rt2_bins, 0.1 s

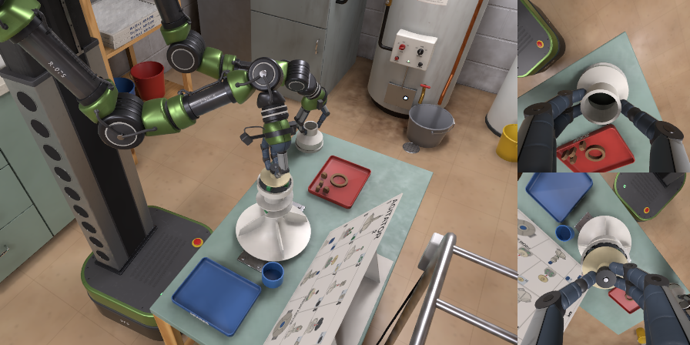R 557 -14 1012, 0 0 -100, -71 70 0, 17, tips 0 -17 144, 12 16 146, -12 19 146. L 523 408 821, 0 0 -100, 66 75 0, 42, tips 0 27 144, 12 -31 146, -12 -31 146. Base. Camera 814 -680 1722, -29 64 -71, 91 41 0

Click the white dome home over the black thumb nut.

0 127 127 128 128 129 113 253 128 128 128 128 128 128 128 128 128 128 128 128 128 128 128 201 128 129 129 128 128 127 128 129 127 128 128 128
